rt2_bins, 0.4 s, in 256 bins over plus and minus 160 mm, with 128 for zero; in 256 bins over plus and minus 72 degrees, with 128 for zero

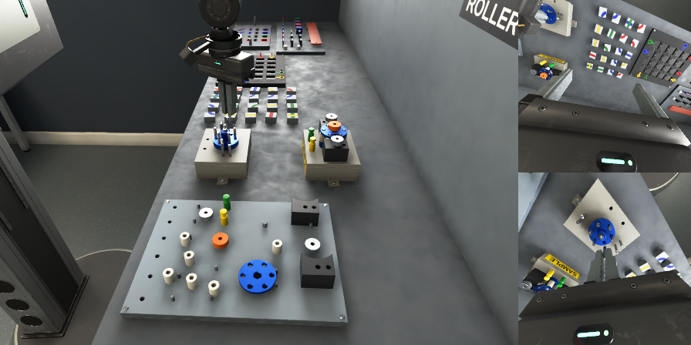R 525 14 113, 0 0 -100, -81 58 0, 5. L 590 231 332, 0 0 -100, 0 100 0, 110. Base. Camera 573 -646 449, 2 79 -62, 100 -3 -2

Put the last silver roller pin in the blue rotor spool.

0 128 129 115 128 128 128 254 128 128 128 128 128 128 0 128 128 128
